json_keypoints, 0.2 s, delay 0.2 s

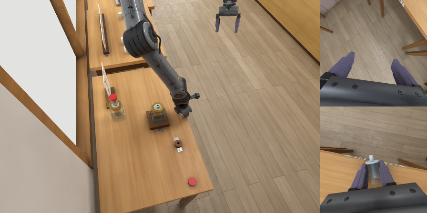R 401 -373 18, 14 22 -97, 84 -54 0, 30. L 467 69 297, 24 -39 -89, -96 6 -28, 94. Base. Camera 485 -956 944, -21 51 -83, 92 39 1
{"right": {"points": [384.4, -399.6, 133.8, 380.1, -359.6, 17.9, 422.6, -386.8, 17.9]}, "left": {"points": [439.2, 115.4, 403.6, 412.8, 72.5, 280.7, 522.1, 65.8, 312.3]}, "base": [0.0, 0.0, 0.000]}

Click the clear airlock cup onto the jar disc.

{"right": {"points": [387.7, -390.0, 168.4, 393.9, -368.5, 50.0, 408.3, -382.3, 50.0]}, "base": [0.1, -0.1, 0.000]}
